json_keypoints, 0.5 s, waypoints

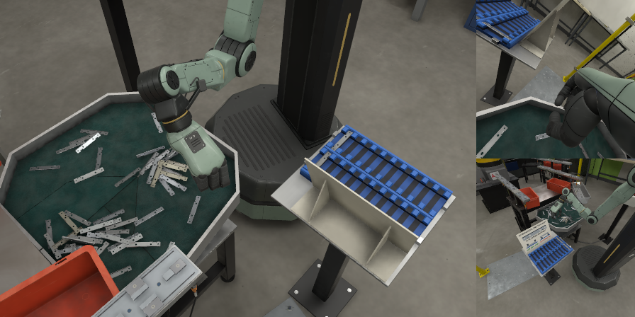R 422 369 111, -1 0 -100, -22 98 0, 6, tips 22 38 129, 24 74 131, 8 53 90, -13 48 79. Base. Camera 620 923 1010, -26 -52 -81, -89 45 -1
{"arm": {"points": [423.4, 368.9, 230.7, 424.9, 356.2, 110.7, 419.3, 381.3, 110.7], "thumb": [21.7, 38.4, 128.9], "index": [23.7, 73.7, 131.0], "middle": [8.2, 52.7, 89.6], "ring": [-13.5, 48.5, 79.5]}, "base": [0.0, 0.0, 0.000]}

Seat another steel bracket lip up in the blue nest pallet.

{"arm": {"points": [611.9, 345.2, 174.9, 614.2, 332.4, 54.9, 610.5, 357.9, 54.9], "thumb": [21.8, 38.7, 128.9], "index": [23.3, 73.5, 130.9], "middle": [8.2, 52.8, 89.8], "ring": [-13.5, 48.1, 78.8]}, "base": [0.1, 0.0, -0.001]}
